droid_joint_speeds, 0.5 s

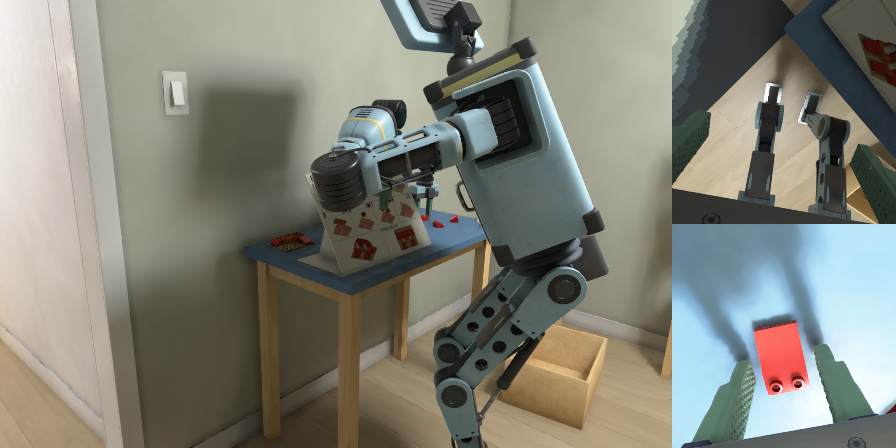R joints 98 112 -117 110 79 -46 49, 184 -601 20, 1 -1 -100, -74 -67 0, 47. L joints 95 28 -67 143 88 -112 110, 279 107 228, 0 0 -100, 0 -100 0, 110. Torso joints 411. Base. Camera 193 1333 492, 17 -95 -26, -99 -17 1

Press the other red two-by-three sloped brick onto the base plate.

[0.00, 0.00, -0.01, -0.01, 0.02, 0.01, -0.01, 0.94, 0.00, 0.00, 0.00, 0.00, 0.00, 0.00, 0.00, 0.00, 0.000, 0.000, 0.000, 0.000]
